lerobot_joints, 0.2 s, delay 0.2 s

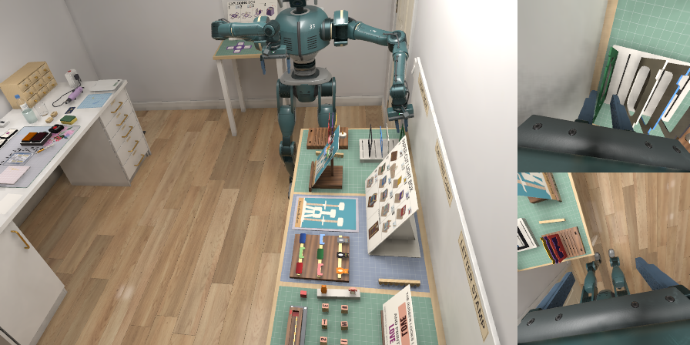R joints 117 30 -94 102 -65 95 -108, 407 -88 407, 0 0 -100, 0 -100 0, 110. L joints 90 56 -115 64 91 -70 10, 516 505 132, -1 17 -98, 0 -98 -17, 26. Torso joints 478. Base. Camera 2141 245 1283, -73 -22 -65, -17 98 -13
{"right_j1.pos": 117.4, "right_j2.pos": 29.9, "right_j3.pos": -93.7, "right_j4.pos": 101.6, "right_j5.pos": -64.7, "right_j6.pos": 95.1, "right_j7.pos": -107.9, "right_grip.pos": 100, "left_j1.pos": 90.3, "left_j2.pos": 56.4, "left_j3.pos": -114.8, "left_j4.pos": 64.2, "left_j5.pos": 90.8, "left_j6.pos": -69.8, "left_j7.pos": 9.7, "left_grip.pos": 23, "t1.pos": 477.9, "forward.pos": 0.0, "left.pos": 0.0, "turn_left.pos": 0.0}

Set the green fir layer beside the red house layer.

{"right_j1.pos": 117.4, "right_j2.pos": 29.9, "right_j3.pos": -93.7, "right_j4.pos": 101.6, "right_j5.pos": -64.7, "right_j6.pos": 95.1, "right_j7.pos": -107.9, "right_grip.pos": 100, "left_j1.pos": 89.1, "left_j2.pos": 56.0, "left_j3.pos": -114.6, "left_j4.pos": 63.5, "left_j5.pos": 90.7, "left_j6.pos": -68.8, "left_j7.pos": 9.7, "left_grip.pos": 23, "t1.pos": 478.0, "forward.pos": 0.0, "left.pos": -0.2, "turn_left.pos": 0.0}
